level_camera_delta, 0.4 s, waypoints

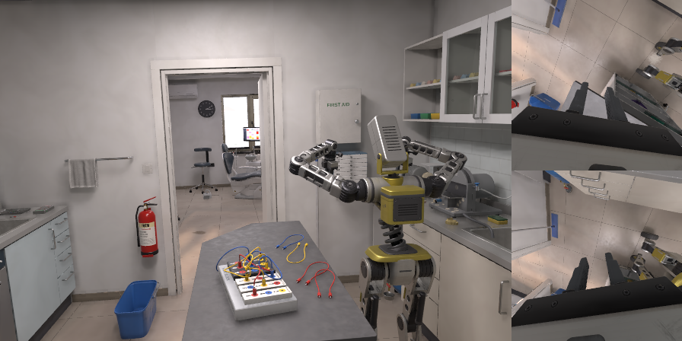R 862 390 2182, -2 97 24, 48 22 -85, 32. L 423 390 2151, -2 97 24, 33 23 -92, 32. Base. Camera 679, -1 15 99, 100 4 0

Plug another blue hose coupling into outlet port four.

R500499499500500500500 L499500498500500500500 B393491607
